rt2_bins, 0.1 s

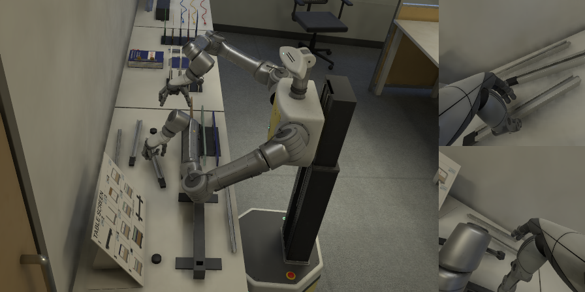R 556 -85 284, 0 0 -100, 100 0 0, 104, tips 9 -10 133, 26 112 135, 7 113 135, -11 44 71. L 631 0 53, -5 -13 -99, -93 -35 10, 43, tips 14 -21 134, 25 -81 135, 7 -81 135, -11 -44 72. Base. Camera 401 1528 1317, -3 -79 -61, -100 -4 9

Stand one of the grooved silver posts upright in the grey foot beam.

0 128 128 128 128 128 128 0 128 128 128 128 128 128 128 128 128 128 128 128 128 128 121 128 128 128 168 129 126 128 128 130 128 128 130 128 128 128 128 128 128 128
